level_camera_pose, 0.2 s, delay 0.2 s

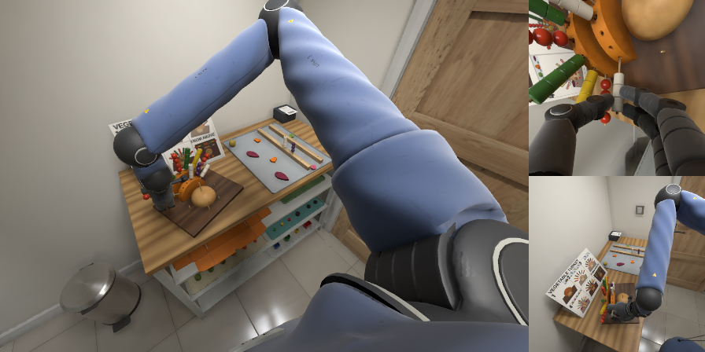R -379 555 472, -39 81 44, 37 58 -73, 7, tips 0 -15 176, 15 13 177, -15 17 178. Base. Camera 668, 0 69 72, 100 0 0
R405639368461581544537558427007t500500500i500500500m500500500 B500500500

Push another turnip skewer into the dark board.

R407640370461581544537558427000t500518492i500489496m500481492
